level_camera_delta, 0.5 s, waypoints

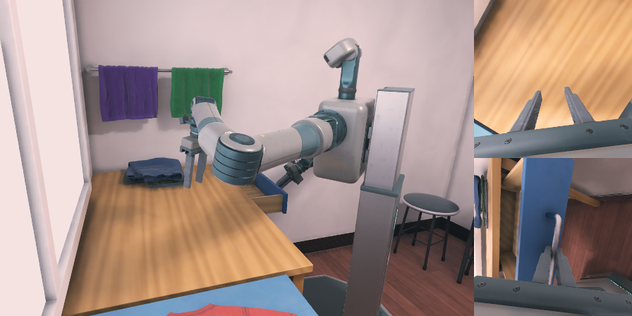R 231 665 1660, -75 60 -27, 57 80 20, 12. L -140 386 1017, -15 98 10, 52 0 85, 52. Base. Camera 1335, 1 28 96, 100 -3 0

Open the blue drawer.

R519501510500501499489 L500500500500500500500 B500500500
